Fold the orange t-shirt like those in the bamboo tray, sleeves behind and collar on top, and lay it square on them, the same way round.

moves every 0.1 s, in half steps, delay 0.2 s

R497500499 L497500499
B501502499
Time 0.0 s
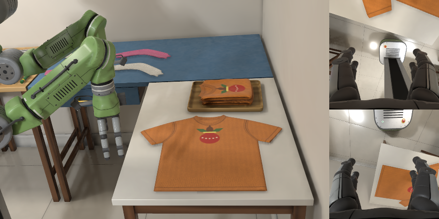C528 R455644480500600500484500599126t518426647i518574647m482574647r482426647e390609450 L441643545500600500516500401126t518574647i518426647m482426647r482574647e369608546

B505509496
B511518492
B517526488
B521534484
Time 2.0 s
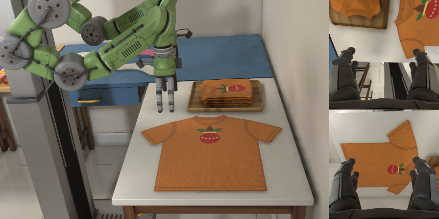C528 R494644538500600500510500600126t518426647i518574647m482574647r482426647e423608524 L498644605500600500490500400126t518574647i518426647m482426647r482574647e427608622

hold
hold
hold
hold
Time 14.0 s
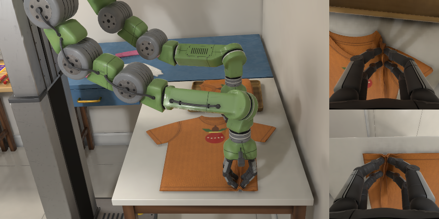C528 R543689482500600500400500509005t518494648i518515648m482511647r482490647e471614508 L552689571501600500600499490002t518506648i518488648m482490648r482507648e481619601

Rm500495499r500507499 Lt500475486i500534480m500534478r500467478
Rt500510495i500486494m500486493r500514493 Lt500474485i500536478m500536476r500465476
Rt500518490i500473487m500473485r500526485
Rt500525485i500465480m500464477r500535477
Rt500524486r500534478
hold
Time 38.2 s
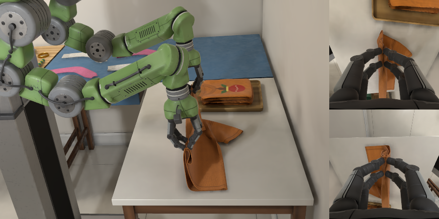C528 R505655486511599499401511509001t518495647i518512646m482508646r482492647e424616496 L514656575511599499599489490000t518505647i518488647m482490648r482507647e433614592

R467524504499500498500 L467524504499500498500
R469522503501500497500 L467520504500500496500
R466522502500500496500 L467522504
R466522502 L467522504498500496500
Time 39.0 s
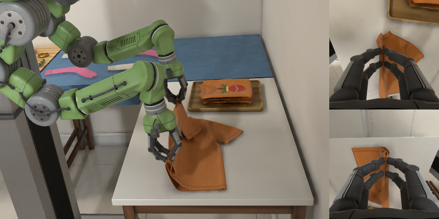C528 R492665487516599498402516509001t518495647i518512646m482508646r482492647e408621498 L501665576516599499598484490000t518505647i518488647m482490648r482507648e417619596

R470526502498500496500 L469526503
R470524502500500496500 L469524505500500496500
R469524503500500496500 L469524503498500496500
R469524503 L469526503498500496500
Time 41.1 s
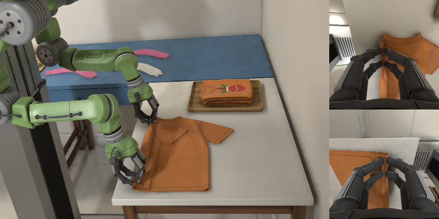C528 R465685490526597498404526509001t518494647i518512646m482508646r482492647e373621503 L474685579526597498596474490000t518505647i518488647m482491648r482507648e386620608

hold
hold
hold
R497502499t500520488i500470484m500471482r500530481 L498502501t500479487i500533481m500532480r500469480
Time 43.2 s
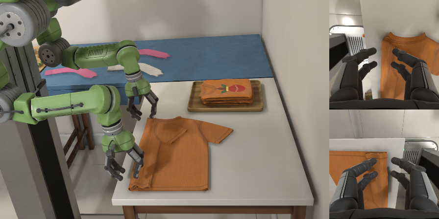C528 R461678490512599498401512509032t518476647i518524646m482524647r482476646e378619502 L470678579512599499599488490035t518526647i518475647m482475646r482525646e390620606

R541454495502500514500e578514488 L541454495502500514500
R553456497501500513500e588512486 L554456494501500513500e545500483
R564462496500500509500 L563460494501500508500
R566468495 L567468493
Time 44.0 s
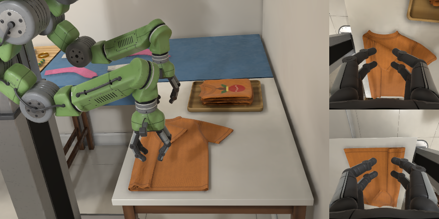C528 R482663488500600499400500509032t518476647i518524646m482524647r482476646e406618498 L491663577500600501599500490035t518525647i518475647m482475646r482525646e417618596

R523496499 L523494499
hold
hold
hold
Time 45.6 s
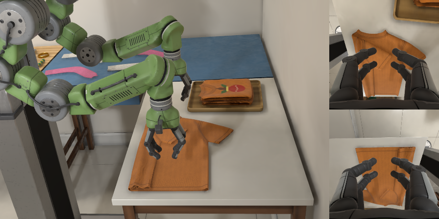C528 R492662487500600499400500509032t518476647i518524646m482524647r482476646e418617496 L501662576500600501600500490035t518525647i518475647m482475646r482525646e429617593

R530510498 L541502480
R531510497 L542504477
R530512498 L541508478
R528514499 L540510481
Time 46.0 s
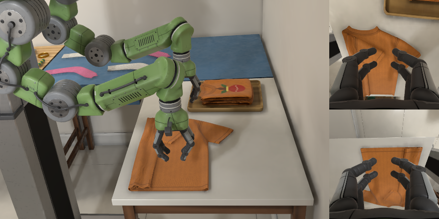C528 R498664486500600499400500509032t518476647i518524646m482524647r482476646e422618496 L509662572500600501599500490035t518525647i518475647m482475646r482525646e435617591

R525514498 L538510481
R525516498 L538512481
R523518499 L536514482
R521518498 L535514485
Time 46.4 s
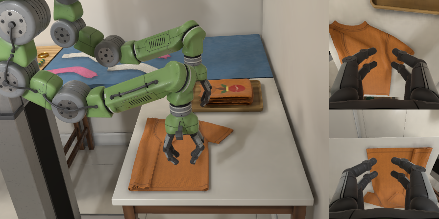C528 R504667486500600499400500509032t518476647i518524646m482524647r482476646e429619495 L518665567500600501600500490035t518525647i518475647m482475646r482525646e444617588

R519518498 L533516486
R517518499 L531516486
R515520500 L529516487
R514522498 L528518488
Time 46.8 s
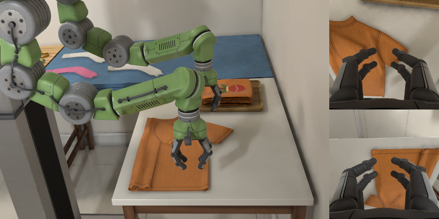C528 R510672485500600499400500509032t518476647i518524646m482524647r482476646e434620495 L527669563500600501599500490035t518525647i518475647m482475646r482525646e454617585

R514524498 L526522489
R513528499 L526524489
R513530499 L526530489
R511530500 L526536491
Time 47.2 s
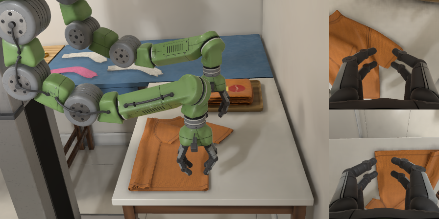C528 R514678485500600499400500509032t518476647i518524646m482524647r482476646e437622494 L534674560500600501599500490035t518525647i518475647m482475646r482525646e460617583

R506530499 L521540493
R503530501 L515540495
R498528501 L507538497
R498522501 L502532499
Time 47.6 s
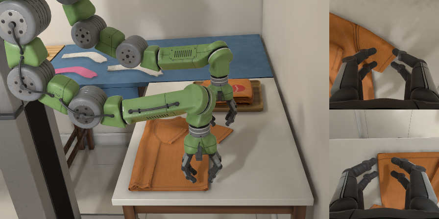C528 R516684485500600499400500509032t518476647i518524646m482524647r482476646e439623494 L539682559500600501600500490035t518525647i518475647m482475646r482525646e464617581

R498518501 L498526501
R498514501 L498518501
R498506501 L496510502
L496506502
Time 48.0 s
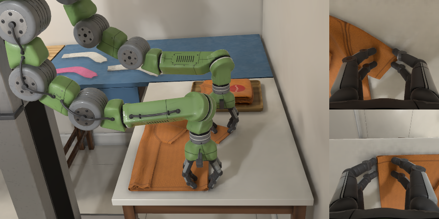C528 R516689485500600499400500509032t518476647i518524646m482524646r482476646e439625494 L540689558500600501600500490035t518525647i518475647m482475646r482525646e466618581

hold
Ri500500501 Lm500499501
Rt500503500i500498501m500498501r500502500 Lt500497500i500502500m500502500r500498500
R496504500t500505500i500496500m500496500r500504500 L494506502t500495500i500505500m500504500r500496500
R494504501i500495500 L492506501t500495500
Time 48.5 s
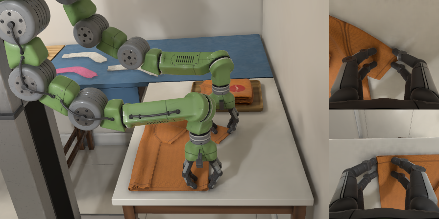C528 R516689485500600499400500509031t518477647i518523646m482523646r482476646e439625494 L540689558501600501600499490034t518525647i518475646m482475646r482525646e466618581

R492504501t500505500i500495500m500496500r500504500 L490506502t500495500i500505500m500504500r500496500
R492504501t500505500i500496500m500496500r500504500 L490506502t500495500i500504500m500504500r500497500
R492504501t500505500i500496500r500504500 L490506502t500495500i500504501m500504501r500497501
R494504501t500505500i500496501m500497501r500504501 L490504502t500495500i500504501m500503501r500497501
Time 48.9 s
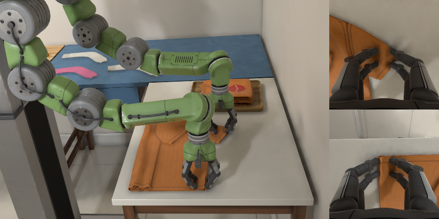C528 R515690485500600499400500509019t518483647i518518646m482518646r482480646e438625494 L538689558501600501600499490022t518518647i518481646m482481646r482520646e465619581

R494502501t500505500m500497501r500504500 L490504502t500495500i500504501m500503501r500497501
R492502501t500505500i500497501m500497501r500505500 L490506502t500495500i500505500m500504500r500496500
R492504501t500505500i500495500m500496500r500506500 L490506502t500495500i500505500m500504500r500495500
R492504501t500505500i500495500m500496500 L490506502t500495500i500505500m500504500
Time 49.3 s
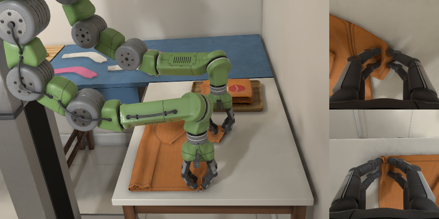C528 R514689485500600499400500509010t518488647i518514646m482515646r482484647e437626494 L537689558501600500600499490012t518513647i518485647m482485646r482517646e464620581

R492504501t500505500i500496500m500496500r500505500 L490506502t500495500i500505500m500504500r500496500
R492504501t500506500i500496501m500497501r500506500 L490506502t500495500i500505500m500504500r500496500
Rt500507499i500496500m500496500 Lt500495500m500504501
Rt500502499i500495500r500506500 Lt500494500i500505501m500504501r500496501
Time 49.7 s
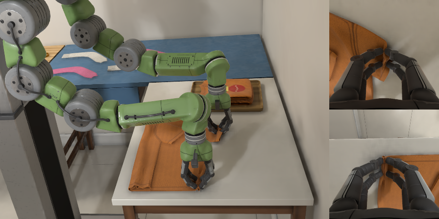C528 R512689485500600499400501509002t518492648i518510647m482510646r482490647e436626494 L536689559501600501600499490000t518507647i518491646m482490646r482512646e462620582

Ri500499499m500495500r500508499 Lt500499499m500504500
Rr500508499 Li500501499m500505500r500496500
Rm500494499r500506498 Lm500506500r500494500
Rt500508496i500490496m500491496r500512494 Lm500506499
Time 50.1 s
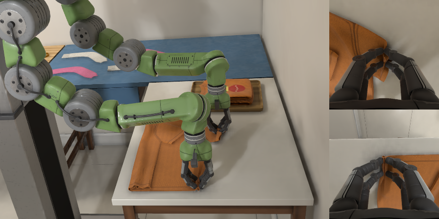C528 R512689485501600499400501509003t518492648i518511647m482510648r482492649e436626494 L536689559501600501600499490000t518508648i518492648m482493647r482510647e462620582

Rt500517492i500478490m500479489r500524487 Lt500494498i500509497m500508497r500492497
Rt500524486i500467481m500468480r500535477 Lt500486493i500522490m500521488r500480489
Rt500525485i500466479m500466478r500537475 Lt500478487i500532481m500532479r500469480
Lt500475485i500535477m500535476r500466477
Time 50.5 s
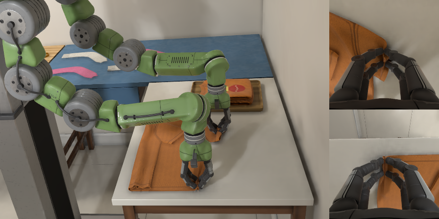C528 R512689485501600500400501509001t518493647i518510646m482509647r482492648e435626494 L536689559501600500600499490000t518507647i518492647m482493648r482509647e462620582

Lm500534477r500466478
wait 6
R496502500500500500500 L494500502500500500500
R496498500 L494492502
R496494502499500498500 L494480501
R494490501500500496500 L491470500499500498500
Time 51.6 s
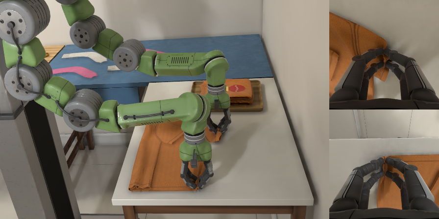C528 R512689485500600500400500509000t518493647i518510646m482509647r482493648e435626494 L535689559501600500600499490000t518507647i518492647m482494647r482509647e461621582

R492486501500500496500 L486464502500500496500
R492484501498500496500 L479462502500500496500
R489484500498500496500 L475462502
R489484500500500496500 L473464503499500498500
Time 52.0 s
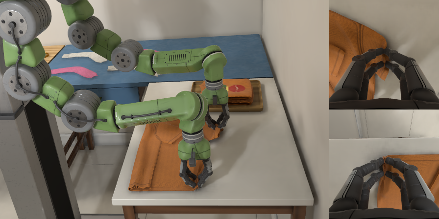C528 R512688485503600500400503509000t518493647i518510646m482509647r482493648e433626495 L534684559503600500599497490000t518507647i518492647m482494647r482509647e459621583

R489486500 L469466505500500496500
R487486501498500496500 L465468504500500496500
R486486502 L460472504
R484488503500500496500 L458474503499500498500
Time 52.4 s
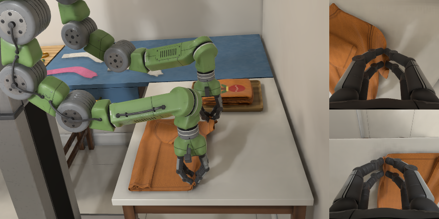C528 R510684485505600499401505509000t518493647i518510646m482509647r482493648e430626495 L528676559506600500599494490000t518507647i518492647m482494647r482509647e452621584

R484490503 L454478505498500496500
R483492501501500497500 L454482505501500497500
R485494500500500496500 L458488503501500497500
R487496501 L465492504
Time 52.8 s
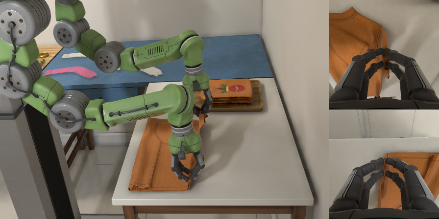C528 R506682485508600499401508509000t518493647i518510646m482509647r482493648e424627496 L518669560509600499599491490000t518507647i518492647m482494647r482510647e440623587

R490498502 L473496503
R494498501499500498500 L481498502500500500500
hold
hold
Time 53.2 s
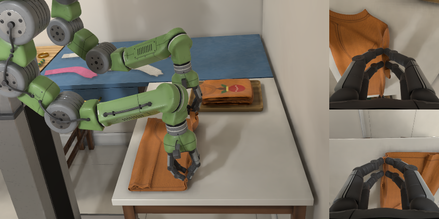C528 R504681486510599499401510509000t518493647i518510646m482509647r482493648e421627496 L511668561510599499599490490000t518507647i518492647m482494647r482510647e435624589

hold
L498498501
hold
R496498502
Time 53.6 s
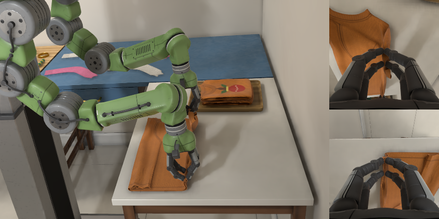C528 R504681485511599499401511509000t518493647i518510646m482509647r482493648e421627496 L511668561510599499599490490000t518507647i518492647m482494647r482510647e435624589

hold
hold
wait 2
R496498500 L490498502
R491496500499500498500 L479498502499500498500
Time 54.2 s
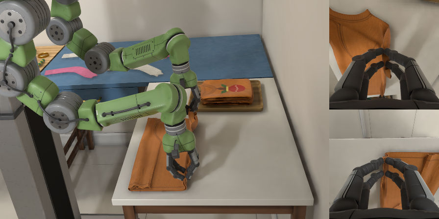C528 R504681486511599499401511509000t518493647i518510646m482509647r482493648e421627496 L511668561510599499599490490000t518507647i518492647m482494647r482510647e435623589

R487496501 L467500504498500496500
R486498502500500496500 L459502505500500496500
R483500501 L454506505
R483500501498500496500 L454510505499500498500
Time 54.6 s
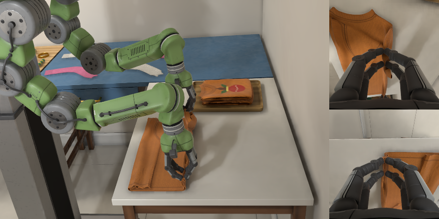C528 R502681486512599499401512509000t518493647i518510646m482509647r482493648e419627496 L506668562512599499599488490000t518507647i518492647m482494647r482510647e430624591

R484504503498500496500 L456514504498500496500
R486506502500500496500 L459518505500500496500
R487506501500500496500 L461522506501500497500
R487508501 L465524504499500498500
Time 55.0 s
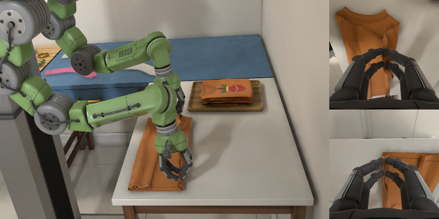C528 R498681486515599498402515509000t518493647i518510646m482509647r482493648e413629497 L495671563516599499598484490000t518507647i518492647m482494647r482510647e418627596

R487510501500500496500 L469528503498500496500
R489510500500500496500 L475530502500500496500
R491510500498500496500m500467479 L479532502500500496500
R494510501498500496500 L484530503
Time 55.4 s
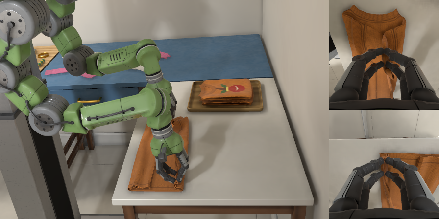C528 R496684486518598498402518510000t518493647i518510646m482509647r482493648e409629497 L489677563518598499598482490000t518507647i518492647m482494647r482510647e411629600

R496510502500500496500 L487530501499500498500i500535478
R496508502 L492526501498500496500
R496506500 L496520500
R497504499499500498500 L498512501
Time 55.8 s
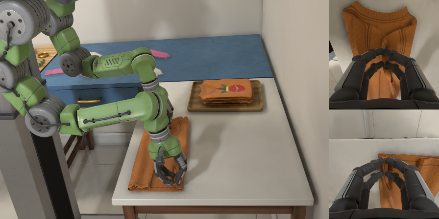C528 R495686486520598498403520509000t518493647i518510646m482509647r482493648e407630498 L486684564520598498597480491000t518507647i518492647m482494647r482510647e407630602

R500502500 L498506501
hold
hold
hold
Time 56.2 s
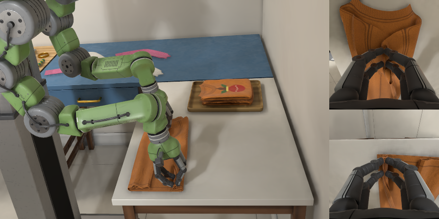C528 R495686486521598498403521509000t518493647i518510646m482509647r482493648e406630498 L486685564521598498597479491000t518507647i518492647m482494647r482510647e406630603

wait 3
R496500500501500502500t500521487i500470482m500471482r500532479 L496500500t500479488i500530481m500529481r500470482
R492500501500500504500t500504495i500488493m500489493r500512491 L494500501502500504500t500496495i500511492m500510492r500488492
R489500500501500506500t500485499i500511499m500512499r500488498 L490500502501500506500t500515499i500488499m500486499r500511499
R487500501501500508500t500479500i500520501m500520500r500478499 L489498500500500509500t500521500i500478500m500477500r500520500
R487498501501500508500t500477501i500524502m500523501r500476500 L487498501501500508500t500524501i500474502m500475501r500523501
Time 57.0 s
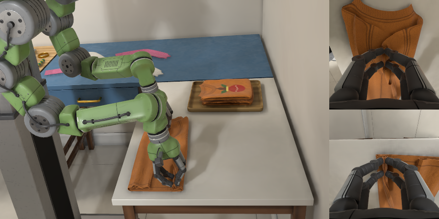C528 R494687486518598498402518509003t518490646i518509645m482510645r482492646e407630498 L485685564518598499598482491000t518509645i518493644m482492645r482509645e407630602

R487498501501500508500t500488500i500515501m500514501r500484500 L487500501501500508500t500512500i500484501m500484501r500515501
R486500502500500509500t500497500i500505500m500505500r500494500 L487500501500500511500t500503500i500494500m500494500r500505500
R486498502500500509500 L490496502500500511500m500500501
R486498502502500510500 L489496500501500508500i500501500m500501500
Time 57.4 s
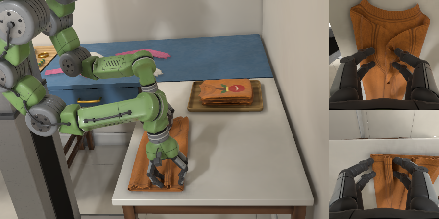C528 R492687486513599499401513510044t518469646i518530646m482530646r482470646e407630498 L483686564512599499599488491044t518530646i518470646m482470646r482530646e408630602

R487498501502500510500r500501500 L489498500501500508500t500498499i500504499m500504499r500496499
R489496500500500509500 L489496500501500508500t501500500i500501500m500501500r500499500
R487494501500500509500 L492494501501500508500
R488490503501500508500 L492492501501500508500t500501501
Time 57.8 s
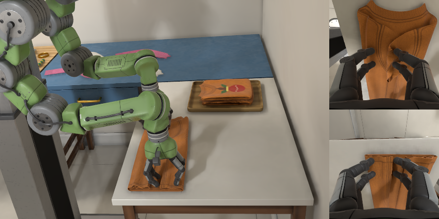C528 R489686487505600499401505510042t518471646i518529646m482530646r482470646e409629497 L480685564505600500599495490040t518528646i518472646m482472646r482528646e409629601

R490486502e504498500 L492488501501500506500m500499500e506486498
R492480501 L494480501
R491468500500502500500 L496470500500502500500
R487452499501512502500 L502446495500512500500
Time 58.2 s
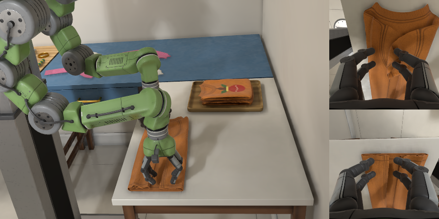C528 R486683487501600500400501510042t518471646i518529646m482530646r482470646e410628497 L479682564500600501600500490042t518529647i518471646m482471647r482528646e411627600

R484442498501522502500 L509428490500520500500
R484450498500526500500 L513434485500524500500
R484462498498528501500 L517448484500526500500
R482474499499528503500 L518462481501528502500
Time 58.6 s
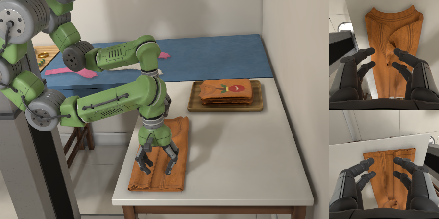C528 R483672487501600500403501523042t518471646i518529646m482530646r482471646e408624498 L481669562501600500597499478042t518529647i518471646m482471647r482528646e414622598

R483482501500528500500 L518472481501528502500
R484486498500528500500 L517478479500528500500
R484486498501528502500 L519480479499528498500
R482486499500528500500 L521482478500528500500
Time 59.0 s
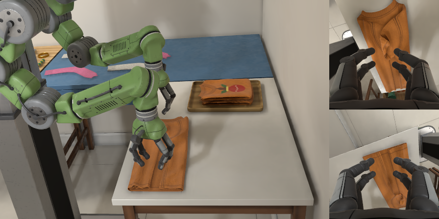C528 R480668486501600499410501544042t518471646i518529646m482530646r482471646e406623498 L485662558500600501591500457042t518529647i518471646m482471647r482528646e420618595

R482488499500526500500 L520484476500528500500
R483490496500526500500 L521484473500528500500
R483490496500528500500 L523486473499528498500
R484492498500528500500 L523488473499528498500
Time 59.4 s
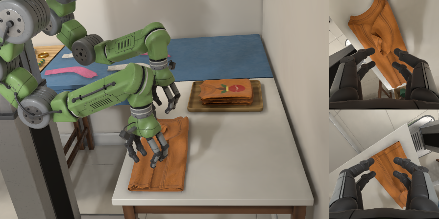C528 R477665486501600500421501562042t518471646i518529646m482530646r482471646e403623498 L490659552500600501579501439042t518529647i518471646m482471647r482528646e426615591

R482494499501528502500 L523490473500528500500
R481494497501528502500 L524492470498528501500
R483496496500528500500 L525494467498528501500
R484498498500526500500 L527496467499528498500
